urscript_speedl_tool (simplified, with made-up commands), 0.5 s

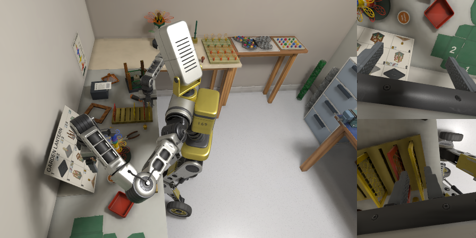R -143 1044 1011, 1 100 1, 99 -1 13, 28. L -294 786 459, 0 100 0, 13 0 -99, 110. Base. Camera 1925, 4 76 65, 100 -5 0

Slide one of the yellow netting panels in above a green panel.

right: speedl(in_tool([0.000, 0.001, 0.010, 0.00, 0.00, 0.00]), a=5)
right: rq_move(255)
left: speedl(in_tool([0.000, 0.000, 0.000, 0.00, 0.00, 0.00]), a=5)
left: rq_move(0)
set_base([0.000, 0.000, 0.000])
